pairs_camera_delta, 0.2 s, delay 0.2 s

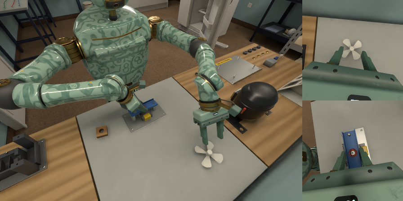R -42 27 639, 46 34 82, 51 65 -56, 41. L 227 138 500, 21 93 29, -94 28 -21, 55. Base. Camera 577, 0 -65 -76

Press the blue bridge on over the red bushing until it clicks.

R: position x=+0 y=+12 z=+12 rotation rx=-0.4 ry=-0.5 rz=+0.5 grip=-40 | L: position x=+0 y=+2 z=+0 rotation rx=+0.1 ry=+0.0 rz=+0.0 | base forward=+0 left=+0 turn_left=+0.0
